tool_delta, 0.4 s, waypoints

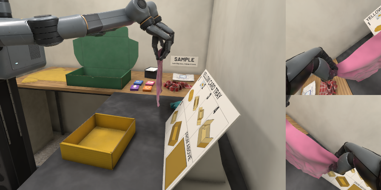R 81 143 858, 0 100 0, 99 0 -11, 0, tips 16 35 125, 24 49 124, 6 48 125, -13 48 121. L 128 131 1093, -1 100 0, -98 0 19, 0, tips 16 -36 122, 23 -46 123, 6 -49 124, -13 -48 121. Base. Camera 444, 0 35 93, 100 -1 0

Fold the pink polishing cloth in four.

R499514506500500500500t502518494i499492496m500496498r500501500 L500485506500500500501t502491497i499505498m500502499r499499500 B500500500
